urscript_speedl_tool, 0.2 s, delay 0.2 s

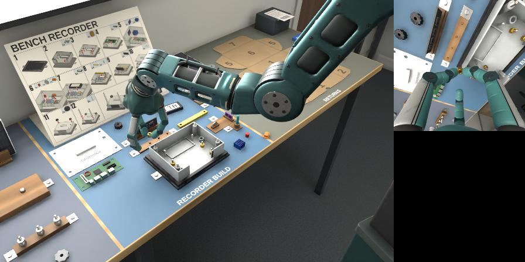R -127 603 691, 0 100 0, 61 1 -79, 35, tips 0 -12 153, 14 8 152, -43 25 152. Base. Camera 1486, 0 65 76, 100 -1 0

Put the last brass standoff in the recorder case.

speedl(in_tool([0.007, 0.016, -0.014, 0.00, 0.00, 0.00]), a=5)
rq_move(199)
set_thumb([0.000, 0.000, 0.000])
set_index([0.000, 0.000, 0.000])
set_middle([0.000, 0.000, 0.000])
set_base([0.000, 0.000, 0.00])
